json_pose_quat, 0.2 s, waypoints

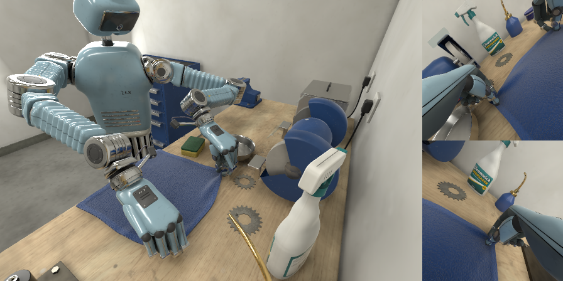R 708 183 18, 0 0 -100, 79 61 0, 0, tips 17 72 127, 18 94 128, 7 68 82, -9 63 72, -20 61 63. L 487 357 17, 1 0 -100, -85 -53 0, 0, tips 17 -71 127, 18 -95 128, 6 -69 82, -9 -63 72, -20 -61 63. Camera 981 200 447, -83 19 -52, 21 98 3
{"right": {"position": [0.708, 0.183, 0.018], "rotation": [0.001, 0.441, 0.897, 0.001], "gripper": 0.000, "thumb": [0.017, 0.072, 0.127], "index": [0.018, 0.094, 0.128], "middle": [0.007, 0.068, 0.082], "ring": [-0.009, 0.063, 0.072], "little": [-0.020, 0.061, 0.063]}, "left": {"position": [0.487, 0.357, 0.017], "rotation": [0.001, -0.876, 0.483, -0.003], "gripper": 0.000, "thumb": [0.017, -0.071, 0.127], "index": [0.018, -0.095, 0.128], "middle": [0.006, -0.069, 0.082], "ring": [-0.009, -0.063, 0.072], "little": [-0.020, -0.061, 0.063]}}

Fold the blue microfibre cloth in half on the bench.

{"right": {"position": [0.708, 0.181, 0.012], "rotation": [0.001, 0.441, 0.897, -0.001], "thumb": [0.017, 0.089, 0.122], "index": [0.021, 0.079, 0.122], "middle": [0.007, 0.068, 0.078], "ring": [-0.009, 0.062, 0.068], "little": [-0.020, 0.061, 0.060]}, "left": {"position": [0.486, 0.357, 0.013], "rotation": [0.000, -0.876, 0.483, 0.000], "thumb": [0.016, -0.070, 0.128], "index": [0.018, -0.093, 0.127], "middle": [0.007, -0.069, 0.082]}}
